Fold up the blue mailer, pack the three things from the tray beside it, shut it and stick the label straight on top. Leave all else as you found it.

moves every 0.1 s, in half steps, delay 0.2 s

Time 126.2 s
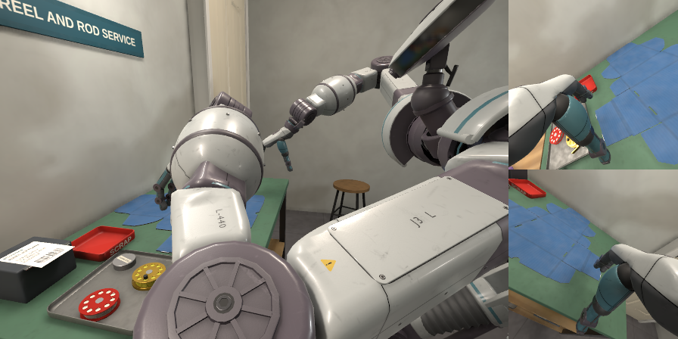C516 R521570507501600500403501524119t521486652i530630654m506630655e645475547 L459566403500600500597500476119t522514652i530370654m506370654e495545286

hold
Lt500502499i500497499m500499500
Lt500510496i500488494m500493496
Lt499519490i500478486m500483489
Lt501525484i500474480m500479486
Lt500522482m500479484
Lt499512488i500490490m500489489
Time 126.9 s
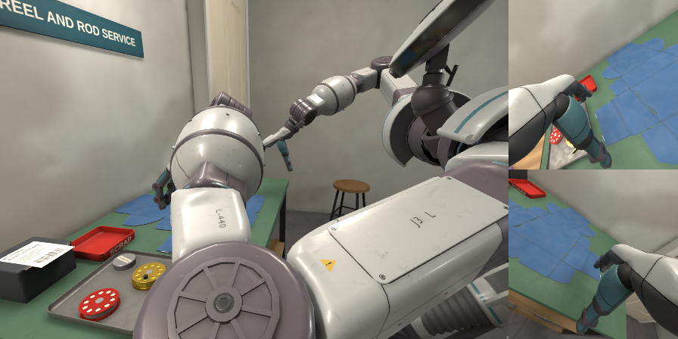C516 R521570507501600500403501524119t521486652i530630654m506630655e645475547 L459566403500600500597500476119t521527646i530356647m506359648e495545286

Lt499505494i500495494m500491491
Lt500502497i500498497
hold
Lt500501499
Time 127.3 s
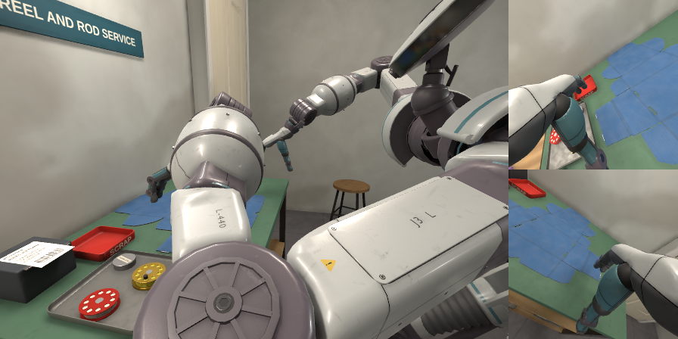C516 R521570507501600500403501525119t521486652i530630654m506630655e645475547 L459566403500600500597500476119t521543631i530341632m506342633e495545286

Rt500498500i500503499m500501500
Rt500490496i500512494m500507496
Rt499481490i500522486m500511492
Rt501475484i500526480m500521485
Rt501479484m500521484
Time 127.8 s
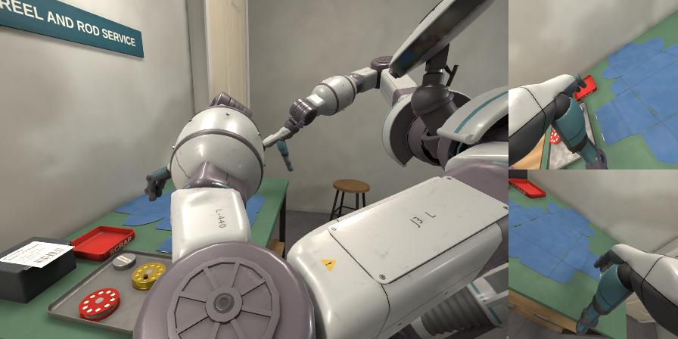C516 R521570507501600500403501525119t521481650i530635652m506634653e645475547 L459566403500600500597500477119t521545630i530340630m506340632e495545286

Rt501487488m500515488
Rt499494493i500505494m500511490
Rt497498496i500502497
Rt500499498
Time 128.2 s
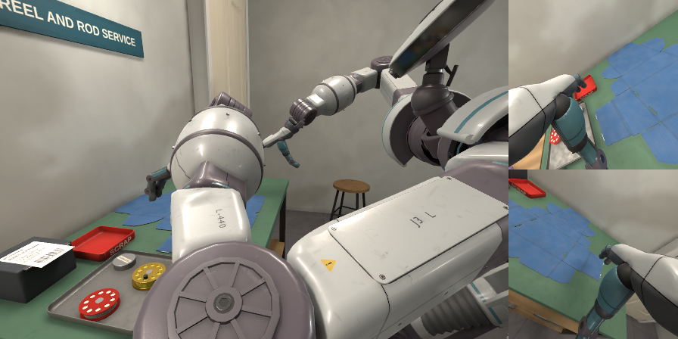C516 R521570507501600500403501525119t522457633i530658633m506656636e645475547 L459566403500600500597500477119t521545630i530340630m506340632e495545286

Ri500499500m500500501
R500498500t501504503i500496505m500495505 L500498500t500496503i500504504m500504504
R500494500t500507507i500492508m500492508 L500494500t500493507i500507507m500507507
R500494500t500510510i500490510m500489509 L500494500t500489510i500510510m500510510
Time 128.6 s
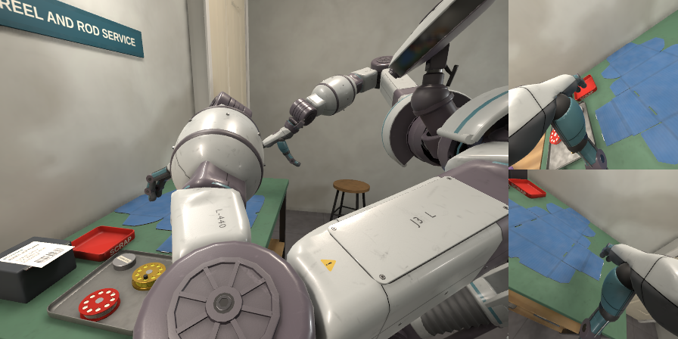C516 R521570507501600500403501525119t521456630i530658632m506659633e645475547 L459566403500600500597500477119t521544630i530341631m506341632e495545286

R500496500t500511509i500489509m500489509 L500496500t500489509i500511510m500511510
Rt500511508i500489509m500489509 Lt500489508i500512509m500512509
Rt500509505i500488508m500489508 Lt501491506i500512508m500512508
Rt500506504i500488508m500488508 Li500512508m500512508
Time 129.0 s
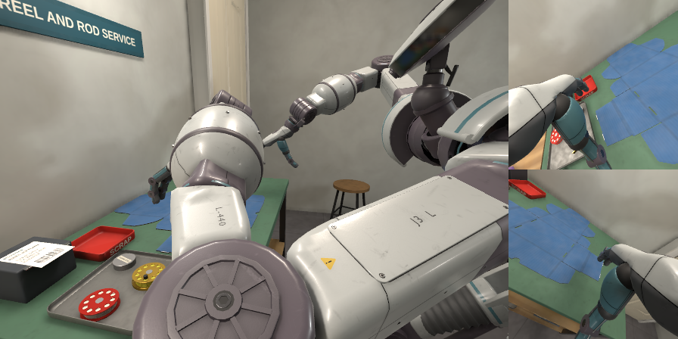C516 R521569507501600500403501525119t521468641i530646643m506646644e645475546 L459565403500600500597500477119t521532641i530353643m506353644e495545286

Rt500504502i500488507m500488507 Lt500496502i500511507m500511507
Rt500503502i500489506m500488505 Lt500497501i500511506m500511505
Rt500504502i500488504m500489503 Lt500496502i500512505m500511503
Rt500506503i500488502m500489501 Lt500494503i500512502m500512501
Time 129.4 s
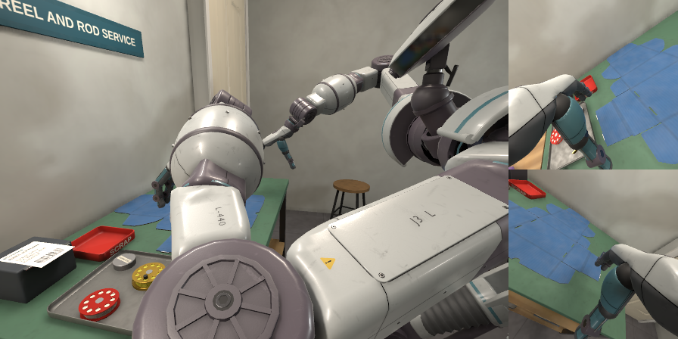C516 R521569507501600500403501525119t521476646i530632652m506632653e645475546 L459565403500600500597500477119t522524646i530367652m506367653e495545286

R500496500t500508505i500490501m500490501 L500496500t500492505i500510501m500511500e500506503
R500486500t500510505i500492500m500489500e507510510 L500486500t500490505i500508500m500510500e503520511
R500472500t500511504i500491500m500489500e510514516 L500470500t500489504i500507500m500510500e505524520
R500458500t500512503i500490500m500490500e511504514 L501456501t500488502i500509500m500505500e507516524
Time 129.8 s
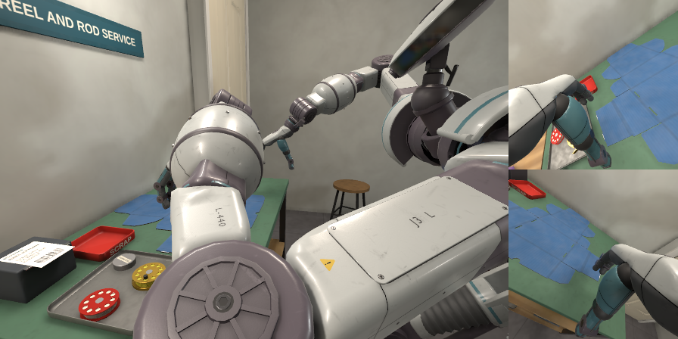C516 R521567507501600500403501525114t521484651i530619655m506619655e646475547 L459564403500600500597500477115t521516651i530381655m506381654e495547287

R500448500t500509501i500496500m500496500e511492512 L500448500499500501500t500491501i500505500m500505500e507506527
R500446500501500501500t500509500i500497500m500497500e508486509 L500448500t500491500i500505500m500505500e505496526
R500454500t500509500e506482506 L500454500t500491500i500503500e507490519
R500462500t500510500i500498500e503478506 L500460500500500500500t500494500e508486514
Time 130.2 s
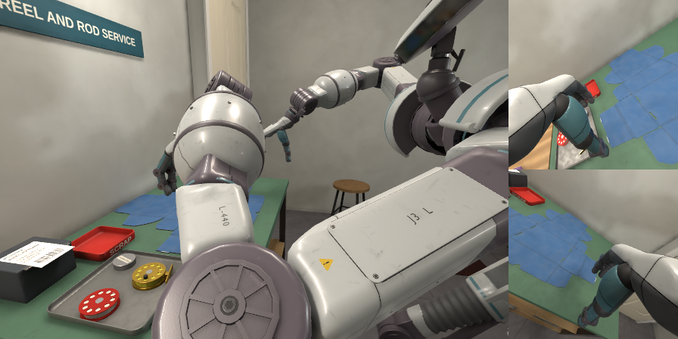C516 R521556507500600500403500524093t521497653i530610655m506610655e648474550 L459553403500600500597500476094t522503653i530389655m506389654e496548293

R500460500t500505501i500495500m500497500e501476504 L500460500t500494500e508484514
R500458500t501513501i500489500m500494499e501476504 L500458500t500499500i500501500e507484516
R500458500t500500499i500501500m500501500e501476504 L500460500t500495500i500503500m500501500e508484517
R500460500t500500499i500504500m500502500e501474504 L500460500t500492500i500506500m500503500e510486519
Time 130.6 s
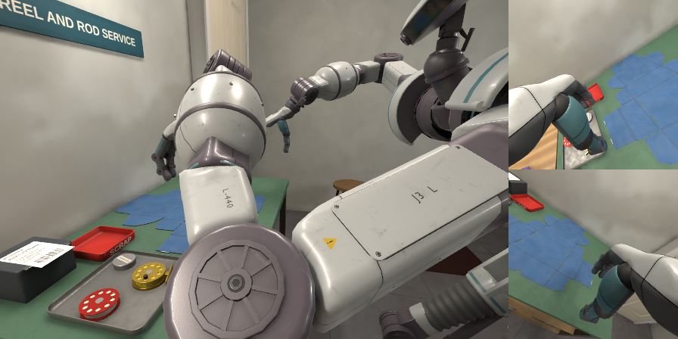C516 R521547507500600500403500524079t521507654i530605655m506607654e649469551 L459543403500600500597500476084t522496653i530391655m506391654e498545296

R500464500e499474504 L500464500t500497500i500499500m500499500e511490520
R500474500499500499500t500499500e497476506 L500476500m500499500e515496519
Re496488504 Le515510519
L499502501i500499500
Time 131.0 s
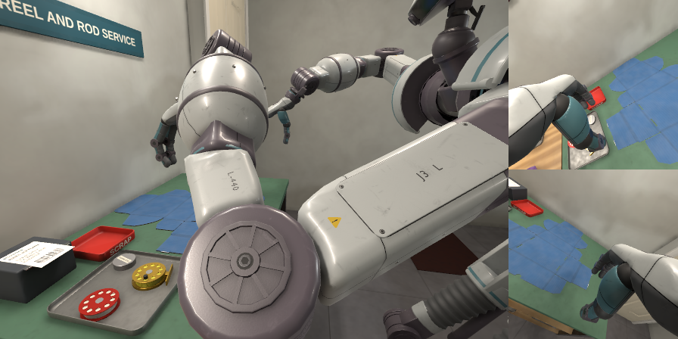C516 R521539507500600500403500524081t522507653i530608655m506608654e648464552 L459536403500600500597500476079t522491653i530392655m506392654e501543300

L499504501499500499500
hold
R500498500
hold
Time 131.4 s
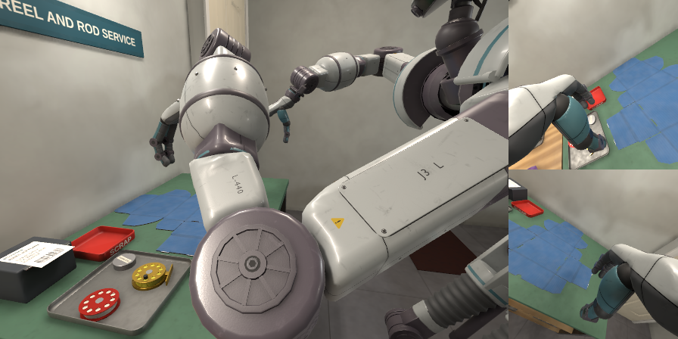C516 R521540507501600500403501524081t522507653i530609655m506608654e648464552 L459536403501600499597499476080t522492653i530391655m506391654e501544302

B499499500
L500500500 B497495500
B494489500
B491483500
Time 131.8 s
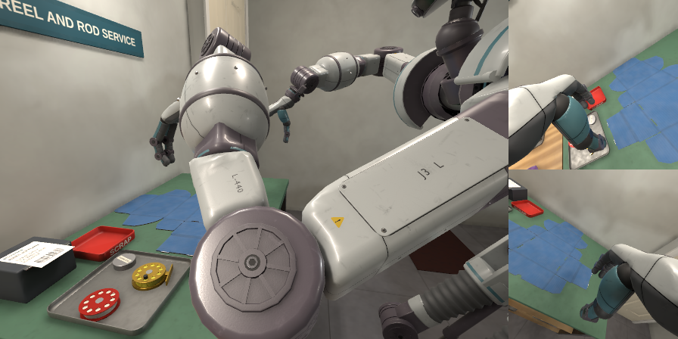C516 R521540507501600500403501524081t522507653i530609655m506608654e649464553 L460536403501600500597499476080t522492653i530391655m506391654e502544302

B489478500
B486474500
B484470500
B483468500
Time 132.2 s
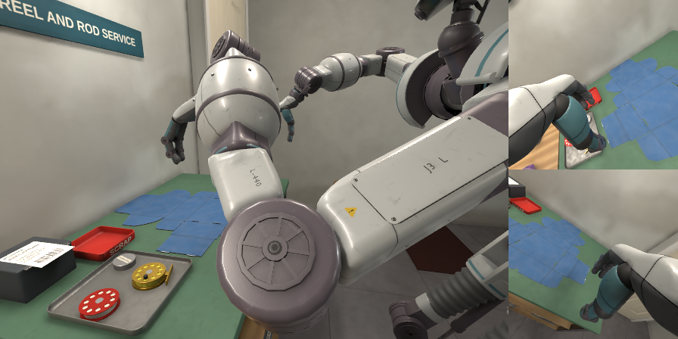C516 R528540515501600500403501524081t522507653i530609655m506608654e656464560 L467536411501600499597499476080t522492653i530391655m506391654e509544310

B482466501
B481464501
B480463500
B481464500
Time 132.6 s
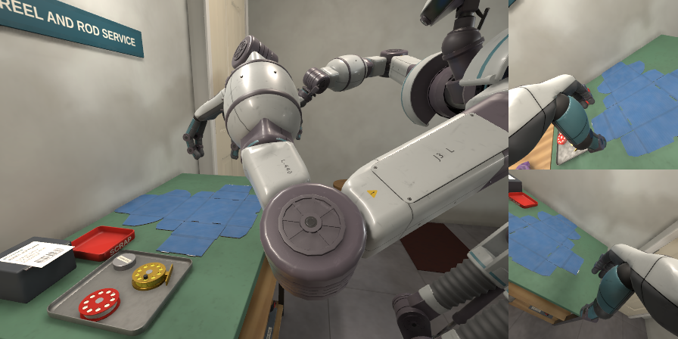C516 R539540527500600500403501524081t522507653i530609655m506608654e667464573 L478536423501600499597499477080t522492653i530391655m506391654e520544322

B482466500
B483468500
B484471500
B486474500
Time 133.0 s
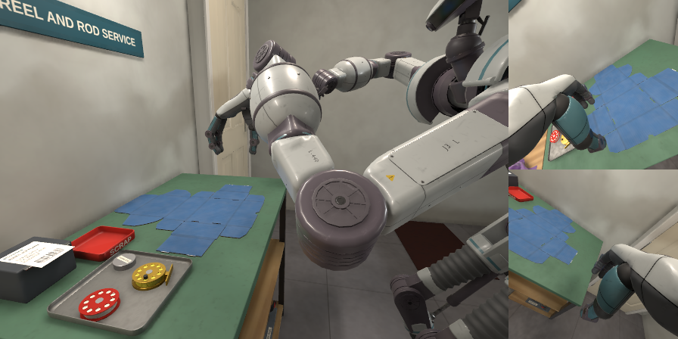C516 R551540541500600500403500524081t522507653i530609655m506608654e678464586 L490536436500600499597499476080t522492653i530391655m506391654e532544335

B488478500
B491483500
B494489500
B497494500
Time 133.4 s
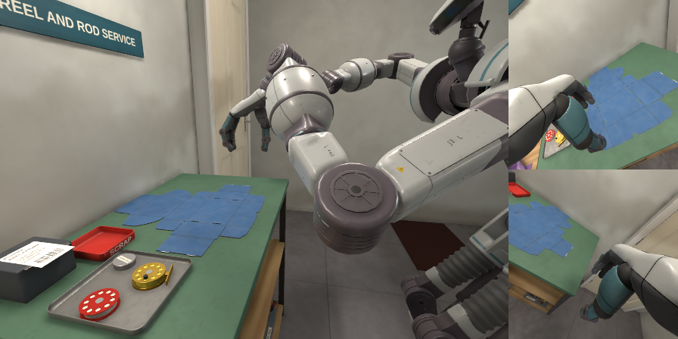C516 R559540549500600500403500524081t522507653i530609655m506608654e686464594 L497536445500600499597500477080t522492653i530391655m506391654e539544344

hold
hold
hold
hold
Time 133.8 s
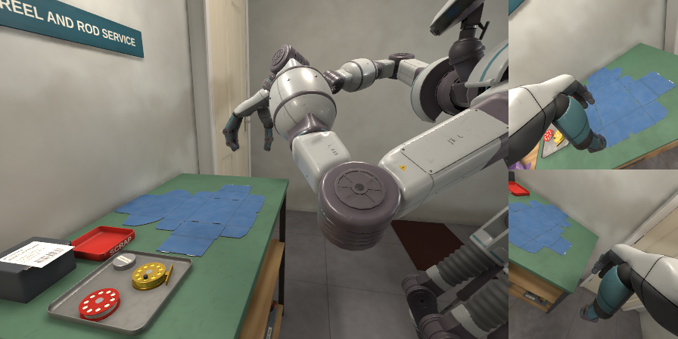C516 R559540550500600500403500524081t522507653i530609655m506608654e687464595 L498536446500600499597499477080t522492653i530391655m506391654e540544345

hold
hold
R499500501
R499500504500502500500
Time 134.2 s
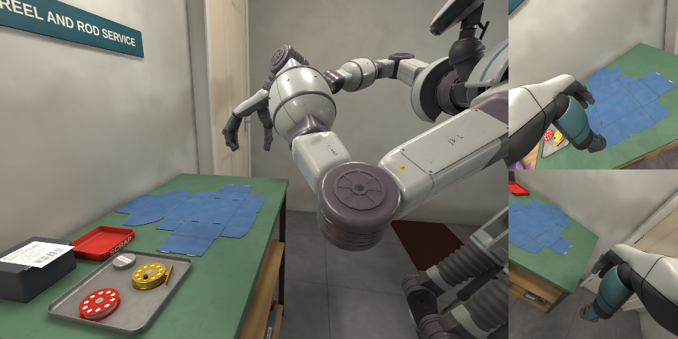C516 R559540550500600500403500524081t522507653i530609655m506608654e687464595 L498536446500600499597499477080t522492653i530391655m506391654e540544345

R498500510499502501500
R497500517499504501500
R495500524499506504500e510524504
R494500528499506504500e513536507
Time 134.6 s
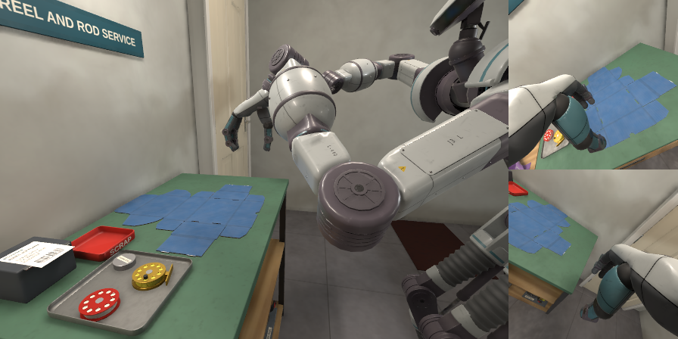C516 R559540552500600499403500526081t522507653i530609655m506608654e688465596 L498536446500600499597499477080t522492653i530391655m506391654e540544345

R491502531497508503500e513542510
R491504534497510503500e511540509
R491506539497510503500e510544507
R489506541496510504500e510552507
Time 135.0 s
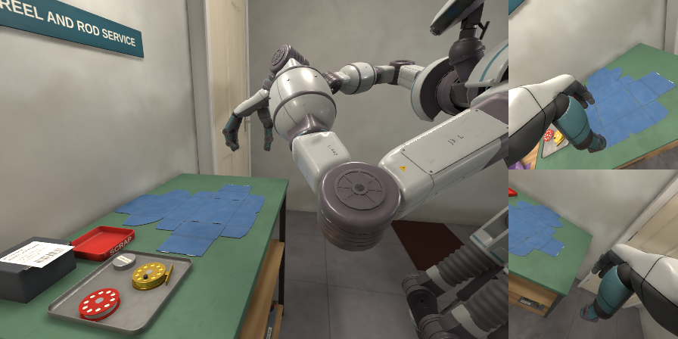C516 R557540559497600497405498532081t522507653i530609655m506608654e690474597 L498536446500600499597499477080t522492653i530391655m506391654e540544345

R488510542496510504500e508562509
R485514542496512504500e506564509
R484518541494512506500e503568506
R480522539493512504500
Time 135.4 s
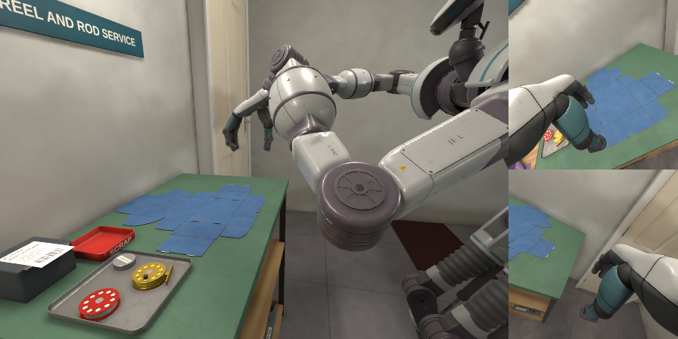C516 R554542568493600493408497539081t522507653i530609655m506608654e692486599 L498536446500600499597500477080t522492653i530391655m506391654e540544345

R477524536494510503500
R475530532493510501500e479580501
R468532525493510501500e476578501
R463534519493508501500
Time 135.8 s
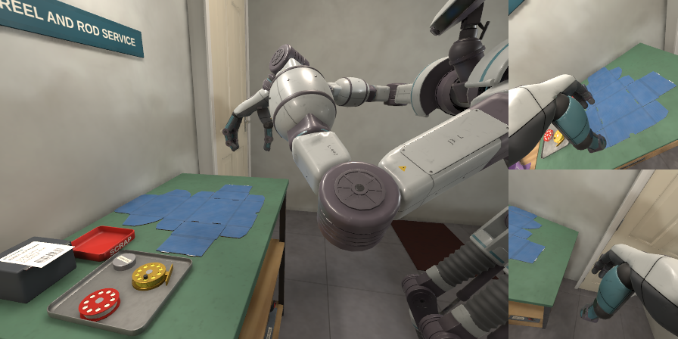C516 R549547576490599488412497547081t522507653i530609655m506608654e689503600 L498536446500600499597499476080t522492653i530391655m506391654e540544345

R459538512493506501500e459584495
R452536505492506500500e451578492
R446538493492504500500e439574489
R441536485493502498500e434570486
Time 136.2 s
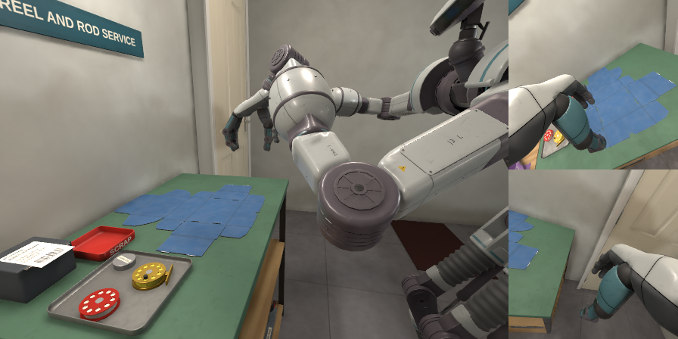C516 R540555578489598482414500552081t522507653i530609655m506608654e680521599 L498536446500600499597499477080t522492653i530391655m506391654e540544345

R437538478494502497500e425568483
R431530469494500497500e420560480
R429528458494498497500e417554477
R424520451497496497500e411546474
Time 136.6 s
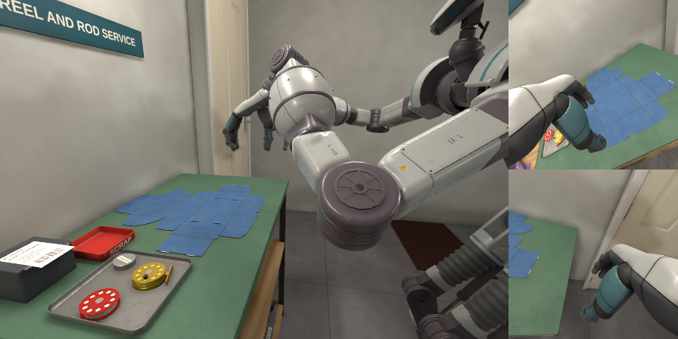C516 R526562574491597476415505552081t522507653i530609655m506608654e664536595 L498536446500600499597499477080t522492653i530391655m506391654e540544345

R425516445499494496500e407540470
R425512439500492497500e407532467
R425506436501492496500e406524466
R428502434503492494500e406516463
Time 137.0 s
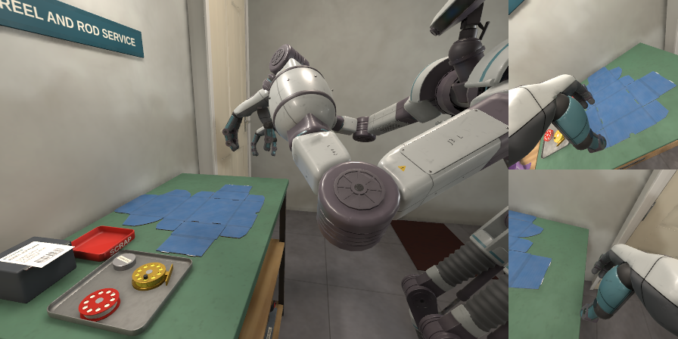C516 R510566562495596474413509548081t522507653i530609655m506608654e644544589 L498536446500600499597499477080t522492653i530391655m506391654e540544345

R430498431503490494500e407508462
R435492430506488494500e412502460
R440490430507488493500e413498459
R443486430509488494500e419492459
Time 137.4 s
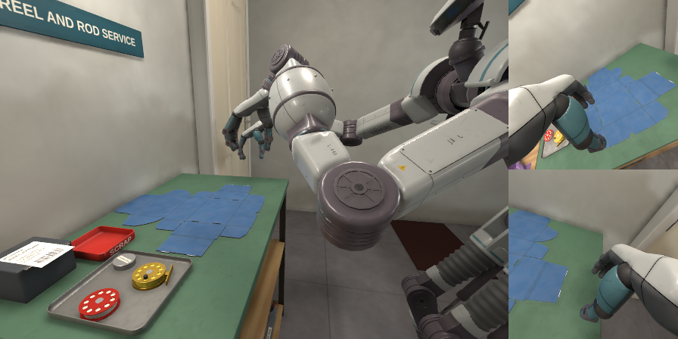C516 R495566547502597476410513542081t522507653i530609655m506608654e623546580 L498536446500600499597499477080t522492653i530391655m506391654e540544345

R449484433509488494500
R453480437509488494500
R459480440509488494500
R464480443509488494500
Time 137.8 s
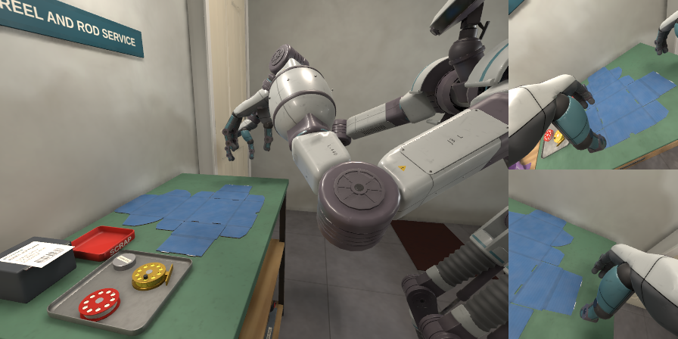C516 R484562533509598482407515534081t522507653i530609655m506608654e605544571 L498536446500600499597499477080t522492653i530391655m506391654e540544345

R468480447509490497500
R471480453509492497500
R477480459507492496500
R481482463507492496500
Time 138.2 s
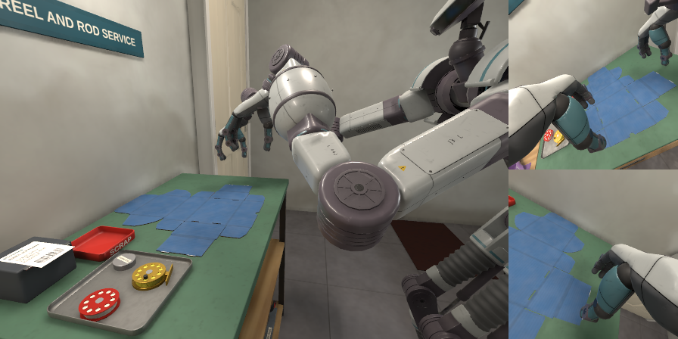C516 R477558522514598489405516528081t522507653i530609655m506608654e593540562 L498536446500600499597499477080t522492653i530391655m506391654e540544345

R484486469506494497500
R488488476504496499500
R490490481503496500500
R495492489503498500500
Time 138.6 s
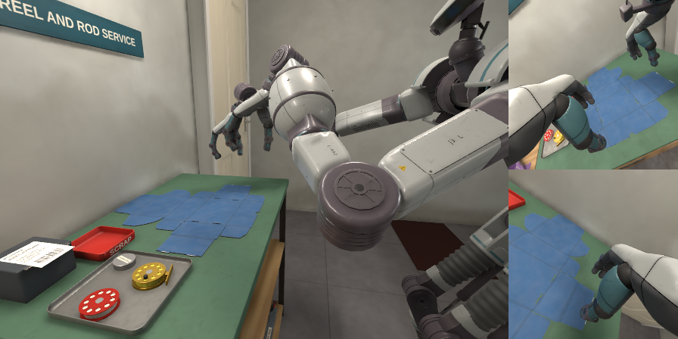C516 R473555515517598494405518524081t522507653i530609655m506608654e587537557 L498536446500600499597499477080t522492653i530391655m506391654e540544345

R497498494
hold
R500500500
hold
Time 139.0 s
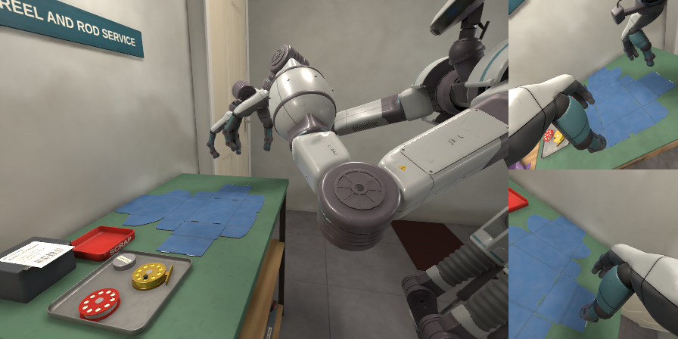C516 R473554513517598496404517523081t522507653i530609655m506608654e585537556 L498536446500600499597499477080t522492653i530391655m506391654e540544345

hold
R497514500 L465526484500500497500e503480463
R493528501 L430552468499500493500e509480446
R492538500 L413562459499500493500e513498459
R490536501 L412562460500500494500e515510475
R491536503 L414562460500500494500
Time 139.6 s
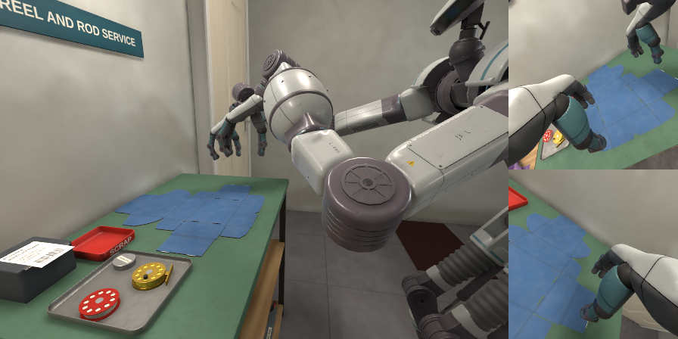C516 R472558513517598496404517523081t522507653i530609655m506608654e586539555 L489543441504600498597496477080t522492653i530391655m506391654e542542338

R491532503 L417562460499500493500
R493534501e503508500 L417562460499500493500
R493534501 L414562460499500496500
R491536503 L413562462499500496500e503516511
